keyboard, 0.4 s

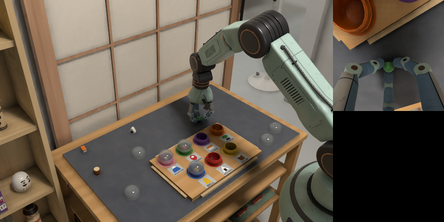R 130 827 1111, 0 100 1, -94 0 34, 20, tips 0 -18 147, 16 9 147, -15 9 147. Base. Camera 861, 0 58 81, 100 0 0

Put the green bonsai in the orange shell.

> d2 r37 s3 q3 x15 thumb 0 -1 0
